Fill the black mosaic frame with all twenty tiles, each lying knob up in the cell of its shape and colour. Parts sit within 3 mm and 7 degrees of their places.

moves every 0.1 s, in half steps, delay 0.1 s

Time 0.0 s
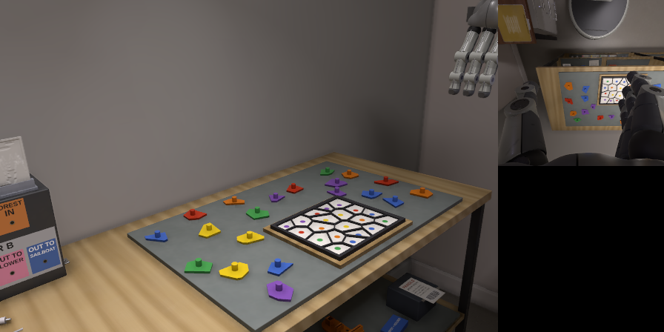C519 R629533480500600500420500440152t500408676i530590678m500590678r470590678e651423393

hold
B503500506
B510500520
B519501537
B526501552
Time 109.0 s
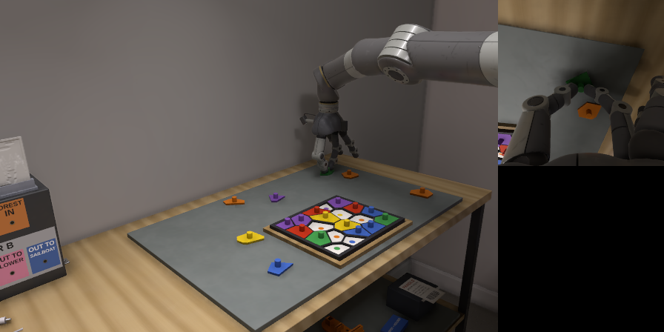C519 R559609573500600500569500572009t500482676i530619662m500515678r470620661e584518480

Ri500493505r500492506
hold
R500498500r500496503
R502492499500498500500i500498501
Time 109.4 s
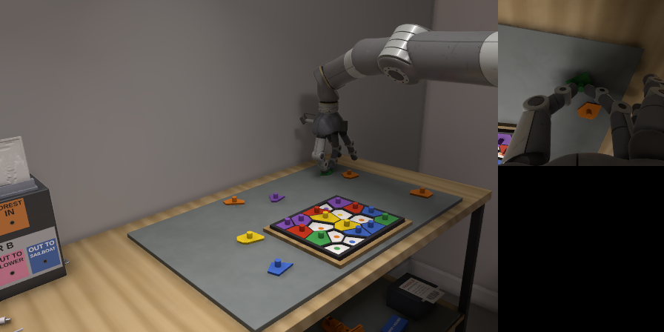C519 R559609573500600500569500572009t500483676i530612667m500515678r470612667e584518480

R500478497
R498462488500492500500
R495460465500480500500
R490464444500468500500
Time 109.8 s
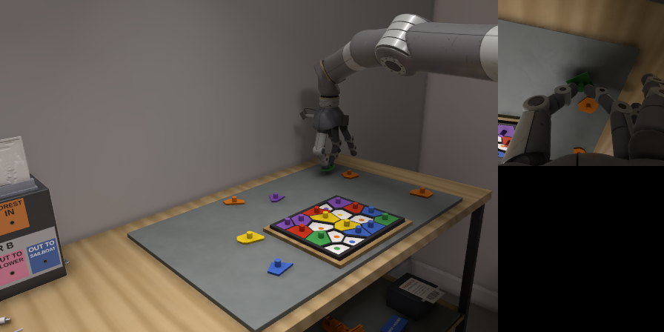C519 R560604571500600500565500576009t500482676i530610668m500515678r470611668e582513478

R488474425500456500500
R488482412499448498500e452416431
R487488398499442498500e457418427
R484494385499434498500e470412424
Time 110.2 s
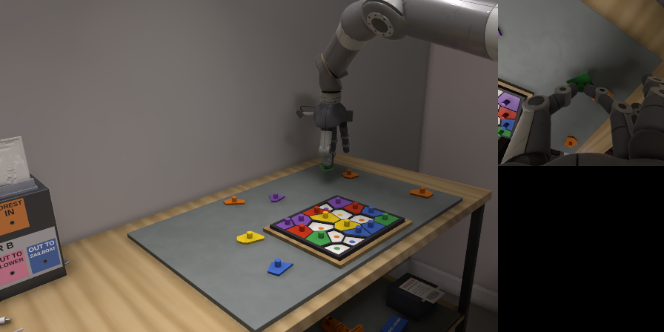C519 R557599551499600501529500596009t500482676i530610668m500515678r470611668e568489461

R482498376499428498500
R484498375499426498500
R484498375499426498500
R482500376499426498500
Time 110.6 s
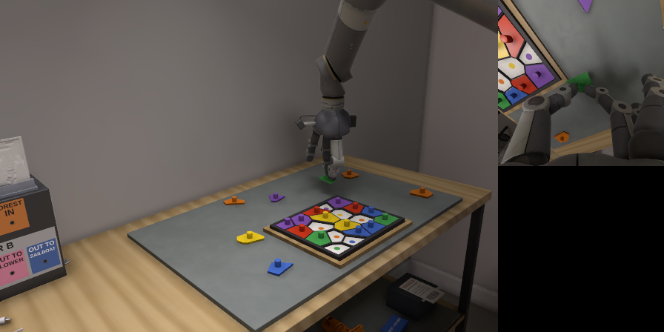C519 R553598523499600501473499596009t500482676i530610668m500515678r470611668e567469445

R481500374497426497500
R484500375497426497500
R484500375499426498500
R482500376499428498500e518454447
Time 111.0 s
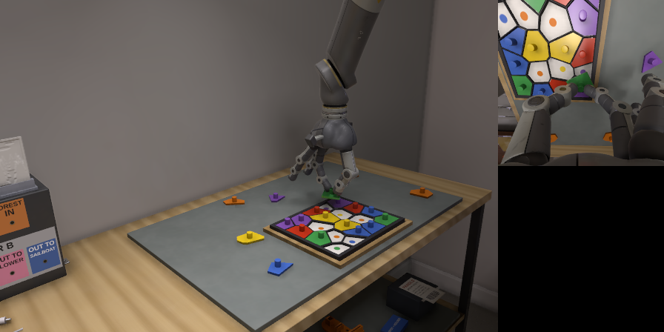C519 R549598495499600501425499566009t500482676i530610668m500515678r470611668e572455433

R482500376499428498500e517460448
R482500376499428498500e518464452
R484500382499430498500e517468458
R485504389499434498500e514476463
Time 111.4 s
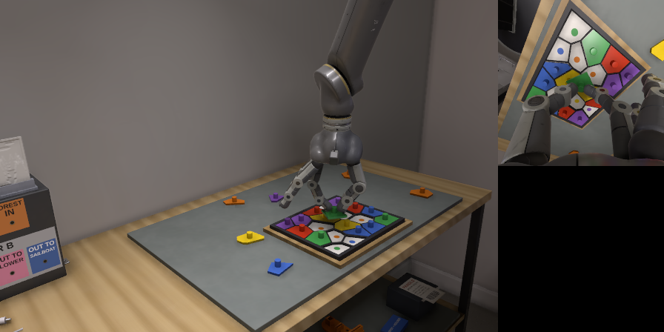C519 R545598467500600501401500516009t500482676i530610668m500515678r470611668e576447422

R487510408499446498500e507486471
R491516428498460501500e499496483
R494520454498474501500e492504496
R497526477499486498500
